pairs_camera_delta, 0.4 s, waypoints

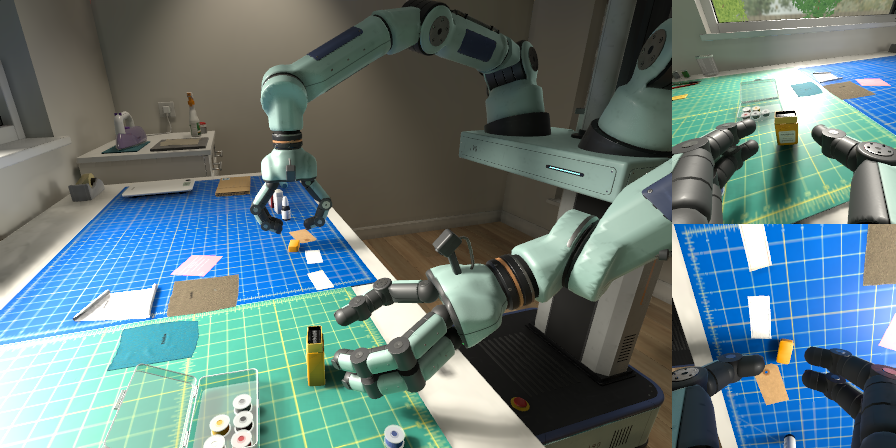R -93 10 792, 2 93 36, -99 6 -9, 44, tips 0 -34 159, 15 33 160, -15 33 160. L 21 137 432, -92 37 10, -4 -36 93, 71, tips 0 48 177, 15 -46 178, -15 -46 178. Camera 344, -2 -93 -36

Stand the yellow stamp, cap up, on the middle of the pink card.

R: position x=-1 y=+12 z=+4 rotation rx=+0.1 ry=+2.9 rz=+1.1 grip=-10 thumb thumb_x=+0 thumb_y=+5 thumb_z=+0 index index_x=+0 index_y=-5 index_z=+0 middle middle_x=+0 middle_y=-5 middle_z=+0 | L: position x=-9 y=+8 z=+4 grip=-11 thumb thumb_x=+0 thumb_y=-6 thumb_z=+0 index index_x=+0 index_y=+5 index_z=+0 middle middle_x=+0 middle_y=+5 middle_z=+0
